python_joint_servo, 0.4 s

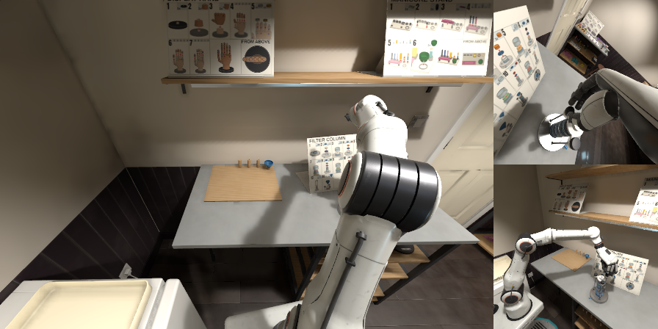R joints 38 18 77 -59 82 45, 494 -480 1127, -2 0 -100, -15 -99 1, 15, tips 21 48 176, 34 85 178, 9 85 178, -14 57 94, -30 56 84. Torso joints 469. Base. Camera 28 140 1553, 81 -14 -57, -17 -99 0
arm.servo_j([0.665, 0.307, 1.351, -1.024, 1.436, 0.781])
arm.gripper.move(0.015)
arm.move_thumb(0.021, 0.048, 0.176)
arm.move_index(0.034, 0.085, 0.178)
arm.move_middle(0.009, 0.085, 0.178)
arm.move_ring(-0.014, 0.057, 0.094)
arm.move_little(-0.030, 0.056, 0.084)
torso.move(0.469)
base.move(0.000, 0.000, 0.000)

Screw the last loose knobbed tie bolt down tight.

arm.servo_j([0.800, 0.162, 1.538, -0.531, 0.970, 0.198])
arm.move_thumb(0.022, 0.049, 0.176)
arm.move_little(-0.030, 0.055, 0.084)
